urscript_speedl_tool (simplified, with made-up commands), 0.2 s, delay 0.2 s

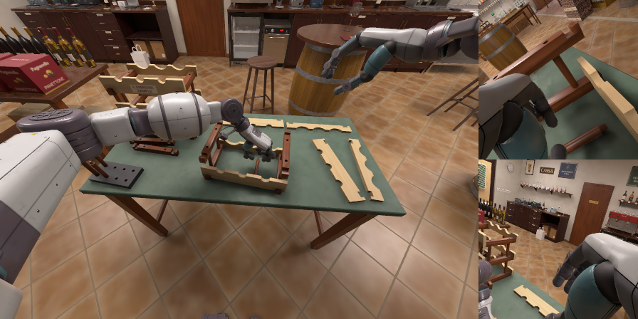R 268 203 460, -46 87 19, -29 -35 89, 43, tips 21 26 153, 30 90 155, 5 90 154. L 83 545 455, 4 100 -1, -98 4 22, 16, tips 24 -33 133, 26 -84 136, 9 -54 93. Base. Head 5 50. Camera 592, 0 77 64, 100 0 0

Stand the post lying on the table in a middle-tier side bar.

right: speedl(in_tool([0.000, 0.000, 0.000, 0.00, 0.00, 0.00]), a=5)
right: rq_move(162)
right: set_thumb([0.000, 0.000, 0.000])
right: set_index([0.000, 0.000, 0.000])
right: set_middle([0.000, 0.000, 0.000])
left: speedl(in_tool([0.001, 0.003, 0.080, 0.00, 0.00, 0.00]), a=5)
left: rq_move(220)
left: set_thumb([0.000, 0.000, 0.000])
left: set_index([0.000, 0.000, 0.000])
left: set_middle([0.000, 0.000, 0.000])
set_base([0.000, 0.000, 0.00])
set_head([0.00, 0.00])
